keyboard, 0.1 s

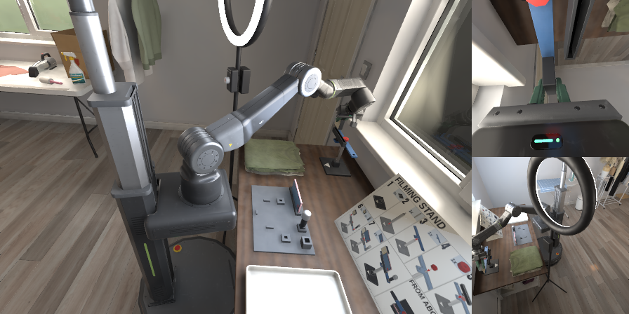R 588 512 1091, 6 76 65, -100 3 6, 21. Base. Camera 743, 4 59 81, 100 -6 0

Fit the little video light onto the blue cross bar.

> w1 x21
